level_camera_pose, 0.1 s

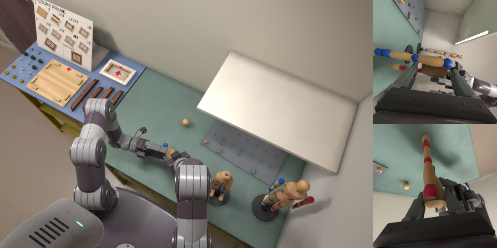R -60 1097 380, -36 75 56, -86 -4 -51, 48. L -92 1106 396, 96 4 -28, 4 -100 -1, 81. Base. Camera 1284, 0 90 44, 100 0 0
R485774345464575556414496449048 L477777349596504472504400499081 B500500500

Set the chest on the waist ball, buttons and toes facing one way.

R485774345464575556414497449039 L470776351596504472504400499081
